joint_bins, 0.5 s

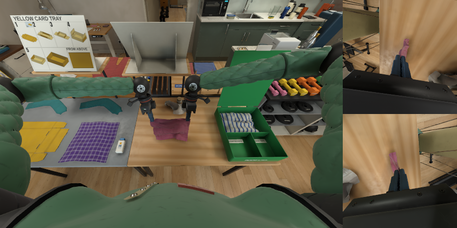R joints 95 41 -114 124 101 -71 -12, 530 -96 212, -33 6 -94, -94 1 33, 3. L joints 79 49 -97 125 96 -76 -15, 531 117 202, -32 -18 -93, 95 -1 -32, 2. Torso joints 832. Base. Head 0 52. Camera 140 1 763, 61 0 -79, 0 -100 0

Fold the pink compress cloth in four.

122 124 126 111 113 133 120 13 127 122 124 111 115 134 118 9 129 128 128 128 128 128
